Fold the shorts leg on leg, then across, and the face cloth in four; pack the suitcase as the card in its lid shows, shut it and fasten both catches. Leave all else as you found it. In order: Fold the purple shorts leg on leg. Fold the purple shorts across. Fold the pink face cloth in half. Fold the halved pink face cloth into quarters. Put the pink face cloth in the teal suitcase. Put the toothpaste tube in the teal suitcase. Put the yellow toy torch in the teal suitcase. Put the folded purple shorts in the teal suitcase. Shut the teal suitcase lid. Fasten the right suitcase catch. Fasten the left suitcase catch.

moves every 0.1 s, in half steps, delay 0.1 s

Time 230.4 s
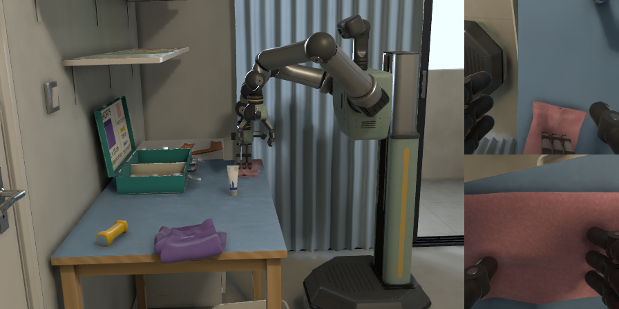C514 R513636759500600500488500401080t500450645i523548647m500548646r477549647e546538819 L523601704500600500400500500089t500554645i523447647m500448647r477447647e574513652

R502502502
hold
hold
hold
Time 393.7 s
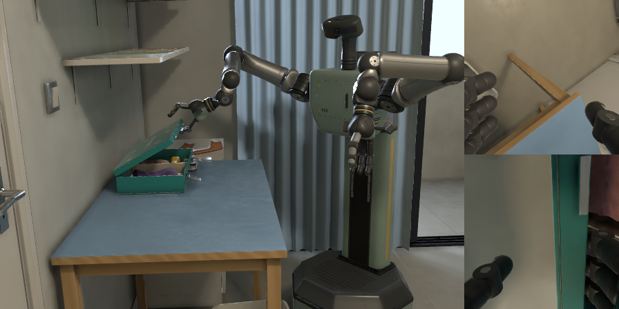C514 R441589755410543500543590500052t500464644i523534647m500534647r477534647e505526820 L589596590480590461455456422081t500550645i523451647m500451646r477451647e674532636

R512528502500500486500i500500499
R510528501500500488500
R510528503500500488500r500500499
R508528503500500488500
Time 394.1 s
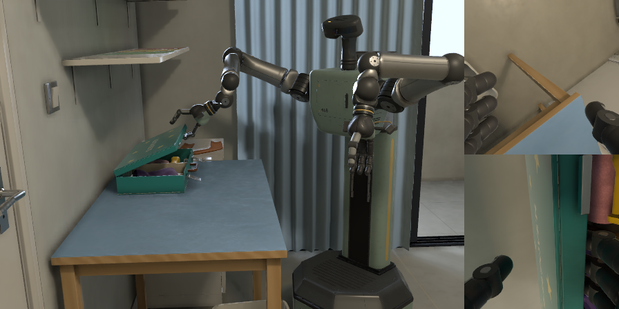C514 R443597755414552500552586500052t500464644i523534646m500534646r477534647e505528821 L589596590480590461455456422081t500550645i523451647m500451646r477451647e674532636

R506526503500500488500
R506526503500500488500r500500501
R506526503500500488500i500501500
R506524501499500490500
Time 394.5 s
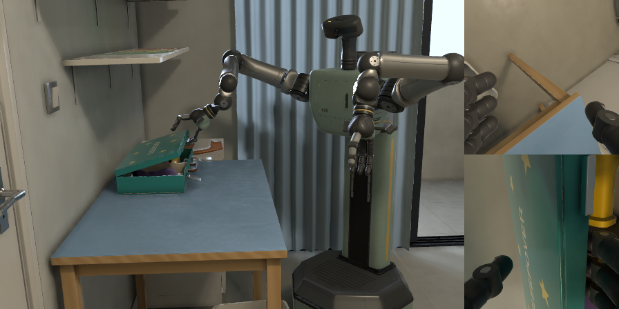C514 R444603756419559500559581500053t500464644i523534646m500534646r477534646e504531822 L589596590480590461455456422081t500550645i523451647m500451646r477451647e674532636

R504522501499500490500e499504496
R502522500501500490500
R502518502501500492500
R502518502499500492500
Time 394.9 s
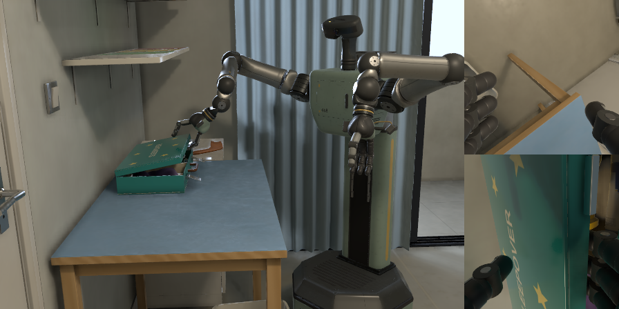C514 R445609755424565500565576500053t500464644i523535646m500535646r477535647e503532822 L589596590480590461455456422081t500550645i523451647m500451646r477451647e674533636

R502516502499500494500e494518503
R502514502501500494500r500500499
R500508502501500496500
hold
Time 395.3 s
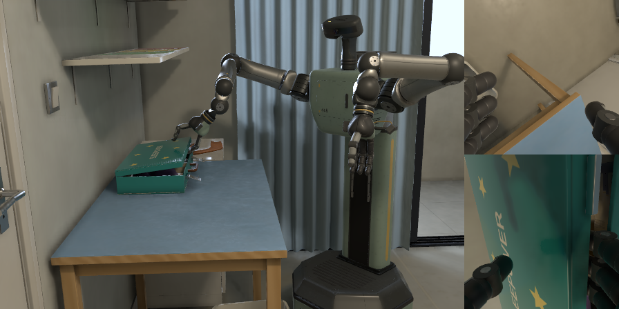C514 R445613756427569500569573500053t500464644i523535646m500535646r477534647e502535822 L589596590480590461455456422081t500550645i523451647m500451646r477451647e674533636

hold
R502498502
hold
R504502503500500498500
R506506501499500496500m500500501
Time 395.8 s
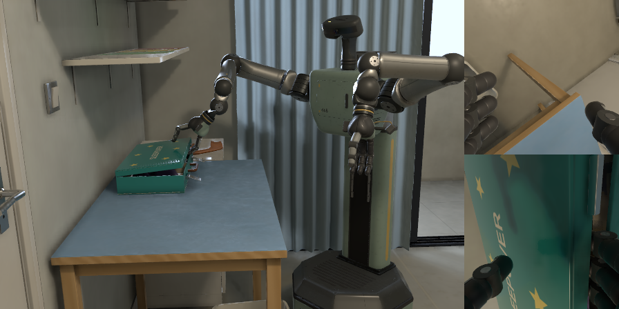C514 R445614755428569500569572500053t500464644i523535646m500535646r477535646e502535822 L589596590480590461455456422081t500550645i523451647m500451646r477451647e674533636

R506508501499500496500
R508508503501500496500
R508506501501500496500r500499501
R508502501i500499500m500500499
